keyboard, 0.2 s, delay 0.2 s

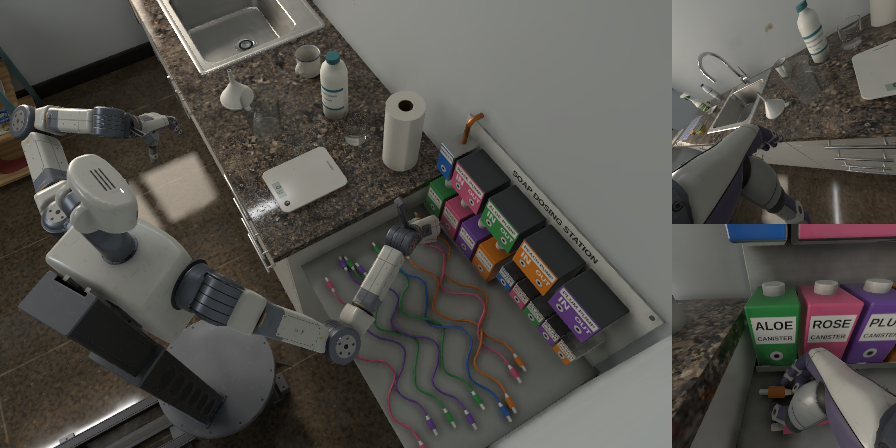R 208 1361 787, -11 80 59, 98 0 18, 15, tips 16 26 124, 15 68 126, 6 43 74, -10 40 66, -22 39 60. L -528 1104 903, 0 100 0, -47 0 -88, 96, tips 15 12 123, 21 -106 124, 4 -106 125, -13 -107 122, -28 -104 102. Base. Camera 1375, -4 87 50, 100 4 0

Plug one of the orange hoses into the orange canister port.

R> a2 s2 q6 thumb -1 0 0
